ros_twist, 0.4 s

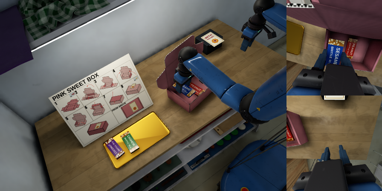R 443 -216 162, 14 0 -99, 0 -100 0, 32. L 538 143 117, 17 0 -99, -3 -100 -1, 47. Base. Camera 82 612 927, 55 -30 -78, -66 -72 -19

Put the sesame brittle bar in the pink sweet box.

right_twist: {linear: {x: 0.000, y: 0.000, z: 0.000}, angular: {x: 0.00, y: 0.00, z: 0.00}}
right_gripper: {position: 0.032}
left_twist: {linear: {x: 0.007, y: -0.037, z: -0.012}, angular: {x: 0.00, y: -0.01, z: 0.01}}
left_gripper: {position: 0.042}
cmd_vel: {linear: {x: 0.000, y: 0.000}, angular: {z: 0.000}}
